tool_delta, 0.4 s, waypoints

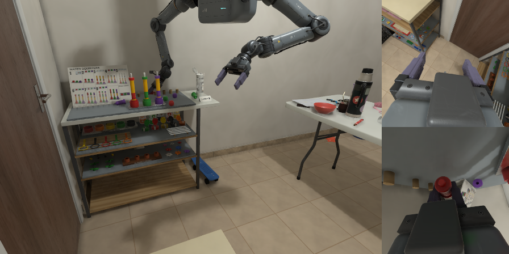R -337 431 1653, -68 73 5, -7 0 -100, 29. L 157 203 915, -57 62 -54, -69 0 73, 94. Base. Camera 1326, 0 41 91, 100 0 0

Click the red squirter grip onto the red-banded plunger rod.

R427532480512546520471 L500500500 B500500500
